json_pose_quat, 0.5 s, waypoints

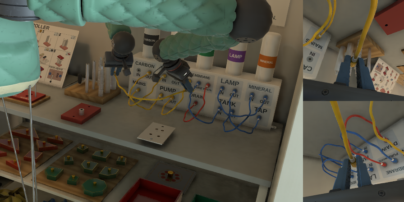R 766 -83 1031, 64 -2 -77, 3 100 -1, 13. L 577 181 1030, 20 61 -76, -95 31 0, 13. Base. Camera -171 -1197 1535, 53 77 -37, 84 -53 9
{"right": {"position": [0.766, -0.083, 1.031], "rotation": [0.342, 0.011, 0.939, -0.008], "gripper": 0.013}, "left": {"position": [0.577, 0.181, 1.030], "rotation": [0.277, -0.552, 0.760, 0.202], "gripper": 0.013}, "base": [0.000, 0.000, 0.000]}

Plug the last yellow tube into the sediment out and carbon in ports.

{"right": {"position": [0.807, 0.082, 1.014], "rotation": [0.328, -0.253, 0.906, 0.089], "gripper": 0.000}, "left": {"position": [0.690, 0.238, 1.014], "rotation": [0.319, -0.326, 0.882, 0.120], "gripper": 0.000}}
